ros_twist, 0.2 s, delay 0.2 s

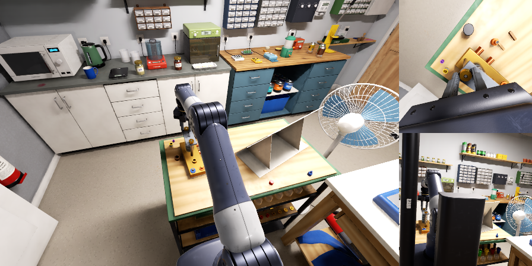R 706 28 158, 0 0 -100, -50 -87 0, 33. Base. Camera 23 133 759, 71 -19 -68, -25 -97 0

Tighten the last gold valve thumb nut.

twist: {linear: {x: 0.000, y: 0.000, z: 0.000}, angular: {x: 0.00, y: 0.00, z: 0.00}}
gripper: {position: 0.000}
cmd_vel: {linear: {x: 0.000, y: 0.000}, angular: {z: 0.00}}
